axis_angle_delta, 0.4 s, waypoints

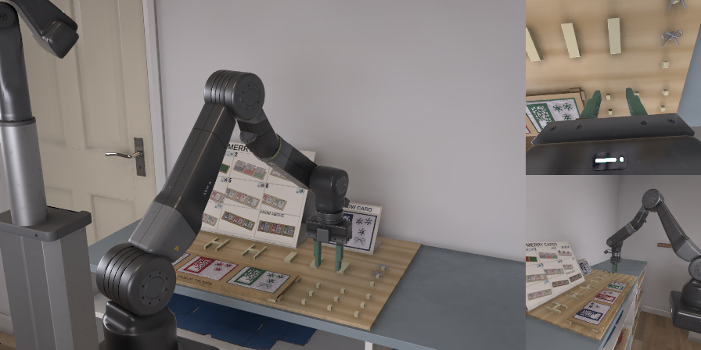R 572 -208 67, -1 1 -100, 0 -100 -1, 45. Base. Camera -761 -711 756, 85 44 -30, 46 -89 -2

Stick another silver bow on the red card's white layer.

position: 7.8 -10.0 -1.8; rotation: -0.73 -0.68 -0.07 0.4
base: 0.0 0.0 0.0
